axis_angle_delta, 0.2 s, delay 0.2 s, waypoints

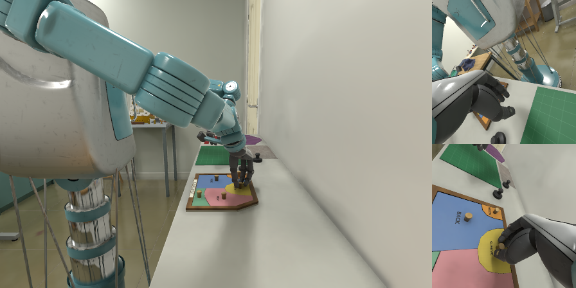R 470 -40 30, -5 -4 -100, 73 69 -7, 17, tips 15 31 124, 22 64 125, 4 63 125. L 429 227 108, 0 0 -100, 65 76 0, 24, tips 15 -28 125, 21 -66 126, 4 -66 126. Base. Camera 308 -752 319, 12 97 -22, 99 -13 -1

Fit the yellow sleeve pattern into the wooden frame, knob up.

right position: 0.0 0.0 3.0; gripper: 4.5; thumb: 0.0 -1.7 0.0; index: 0.0 1.6 0.0; middle: 0.0 1.7 0.0
left position: 0.0 0.0 0.0; rotation: 1.00 -0.04 -0.02 0.2; gripper: 2.4; thumb: 0.0 0.0 0.0; index: 0.0 0.0 0.0; middle: 0.0 0.0 0.0
base: 0.0 0.0 0.0
